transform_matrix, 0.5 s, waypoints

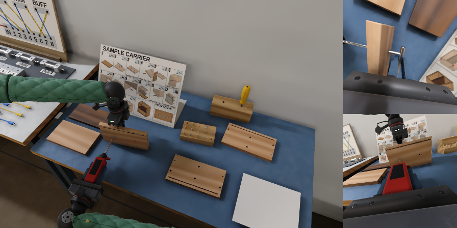R 507 225 53, 99 12 0, 12 -99 0, 42. L 709 232 63, -3 -1 -100, 99 12 -3, 11. Base. Camera 181 -216 931, 60 24 -76, 37 -93 0
right matrix: -0.003 0.119 0.993 0.507 0.002 -0.993 0.119 0.225 1.000 0.002 0.003 0.053; gripper: 0.042
left matrix: -0.121 0.992 -0.030 0.709 0.993 0.121 -0.011 0.232 -0.007 -0.031 -0.999 0.063; gripper: 0.011
base: 0.000 0.000 0.000

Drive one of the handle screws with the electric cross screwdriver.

right matrix: -0.005 0.118 0.993 0.513 0.002 -0.993 0.118 0.226 1.000 0.002 0.005 0.053; gripper: 0.032
left matrix: -0.122 0.992 -0.034 0.708 0.992 0.122 -0.012 0.232 -0.008 -0.035 -0.999 0.062; gripper: 0.000
